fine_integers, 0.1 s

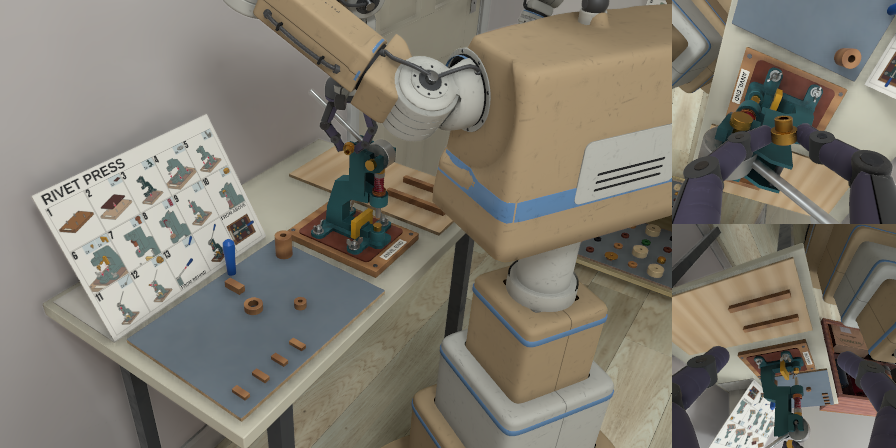R 416 -162 261, -8 45 -89, -99 -17 0, 89, tips 0 -53 146, 0 53 146. L 311 255 262, 3 0 -100, 58 82 1, 16, tips 0 17 146, 0 -16 146. Base. Camera -731 731 853, 76 -33 -56, -40 -92 0
41602,-16199,26118,-21350,18047,5130,8949,0,-5345,14583,0,5265,14645,31080,25534,26175,9416,29706,61,1589,0,1676,14587,0,-1572,14630,0,0,0

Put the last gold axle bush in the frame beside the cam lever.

41590,-16238,26148,-21340,18038,5123,8984,0,-5342,14585,0,5296,14643,30827,20920,29759,12573,28784,329,128,0,585,14117,0,174,13915,0,-5,-3
